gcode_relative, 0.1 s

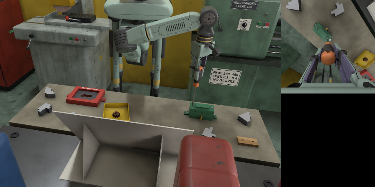R 609 270 1127, 0 0 -100, 58 -82 0, 31. Base. Camera 1521 4 1594, -84 2 -54, 0 100 3

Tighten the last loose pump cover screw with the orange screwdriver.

G91 G1 X-0.1 Y0.5 Z0.0 A-0.1 B-0.1 C-12.4 S21.8
